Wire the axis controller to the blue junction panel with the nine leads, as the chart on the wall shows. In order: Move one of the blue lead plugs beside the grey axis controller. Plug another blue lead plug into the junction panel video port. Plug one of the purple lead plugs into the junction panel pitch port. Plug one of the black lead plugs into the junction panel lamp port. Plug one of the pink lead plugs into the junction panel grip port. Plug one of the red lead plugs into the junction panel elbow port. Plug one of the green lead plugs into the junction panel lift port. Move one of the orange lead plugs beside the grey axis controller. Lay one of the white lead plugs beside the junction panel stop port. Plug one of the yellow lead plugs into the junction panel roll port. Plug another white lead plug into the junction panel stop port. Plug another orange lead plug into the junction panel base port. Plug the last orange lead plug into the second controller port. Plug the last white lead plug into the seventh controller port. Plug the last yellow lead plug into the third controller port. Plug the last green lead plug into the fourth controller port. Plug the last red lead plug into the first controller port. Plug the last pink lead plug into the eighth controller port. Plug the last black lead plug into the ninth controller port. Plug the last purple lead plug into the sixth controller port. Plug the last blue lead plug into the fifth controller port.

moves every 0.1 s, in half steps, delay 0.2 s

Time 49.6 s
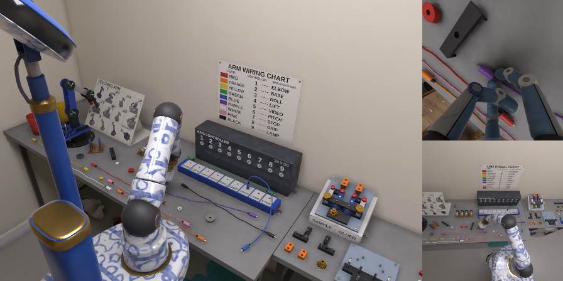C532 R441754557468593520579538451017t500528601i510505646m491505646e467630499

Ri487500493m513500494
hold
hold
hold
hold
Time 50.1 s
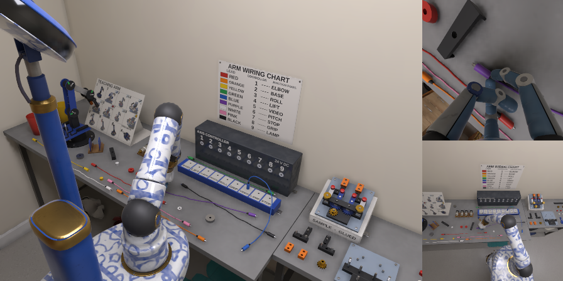C532 R441755557468593520579538451014t500528602i509500643m492501644e467630499

hold
R500482500
R500464500
R500458500
R500462500
R500478500
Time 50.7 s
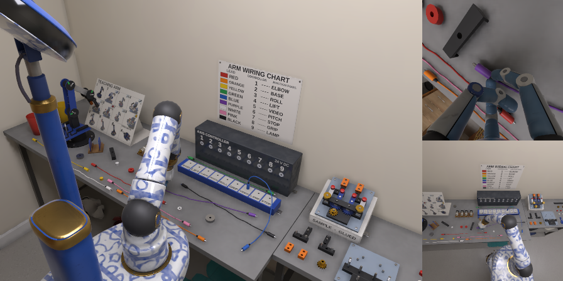C532 R441750557468593520579538451015t500528602i509501644m492501644e466626496

hold
R500500500
hold
R500496500
R502484499
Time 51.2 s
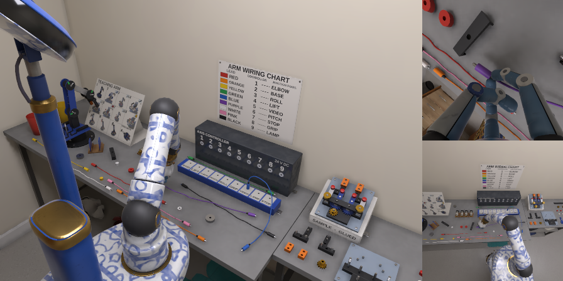C532 R441747557468593520579538451014t500528603i509501644m492501644e465624495

R506464498
R511428498
R512398497
R514382496
R515378497
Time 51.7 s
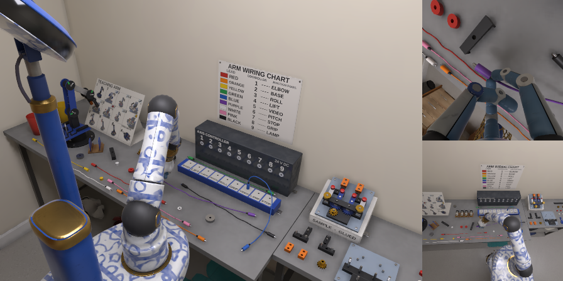C532 R442738557468593520579538451015t500528602i509501644m492502644e463619490

R516378499
R518378498
R517376496500502500500
R517378496501502502500
R529388493502502503500
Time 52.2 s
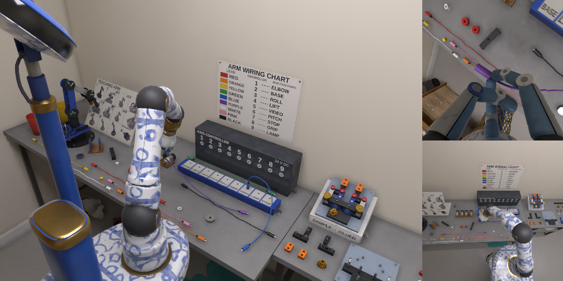C532 R447704556468593520579538451014t500528603i509501644m492502644e459605474

R543402488502504503500
R558416483502506503500
R569426478503504505500
R574432474503504505500
R574436474502504503500
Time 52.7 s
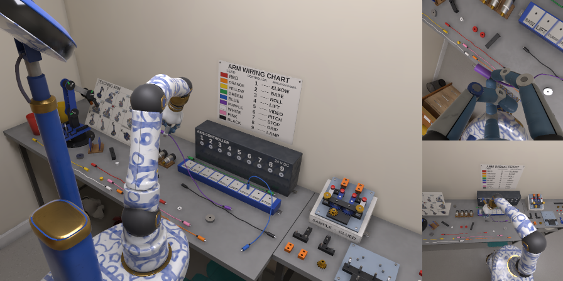C532 R457675553467591524576541449015t500528602i509501644m492502644e459598461

R573438475502504503500
R571444476502504503500
R568450476502504503500
R564454476502504503500
R547466483503504505500
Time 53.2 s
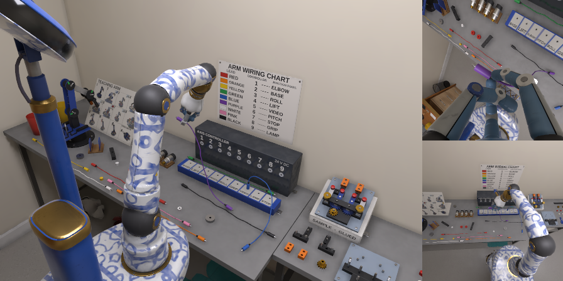C532 R477658546465589529572545448014t500528603i509501644m492502644e463597455

R529480490503504505500
R514492496
R504498499
hold
hold
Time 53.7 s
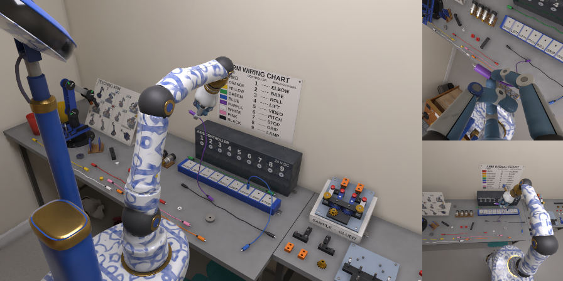C532 R488650542463587532569549447015t500528602i509501644m492502644e466597454

hold
hold
hold
hold
hold
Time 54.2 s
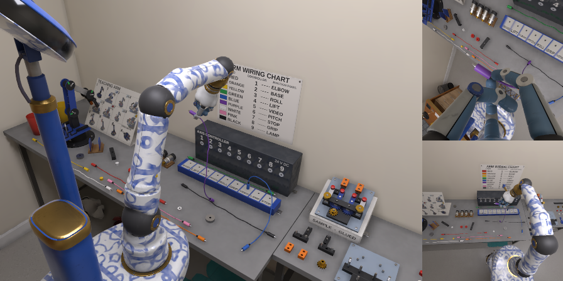C532 R488650542463587532569549447014t500528603i509501644m492502644e466597454

hold
hold
R500482500503502501500
R502464499504504502500
R502444496502504503500
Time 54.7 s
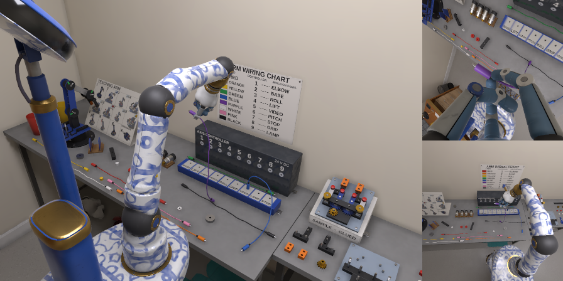C532 R488650542463587532569549447015t500528602i509501644m492502644e466597454

R505430497503504505500
R509432489503504505500
R514444481503504505500
R519466471503504505500
R525486462503504505500
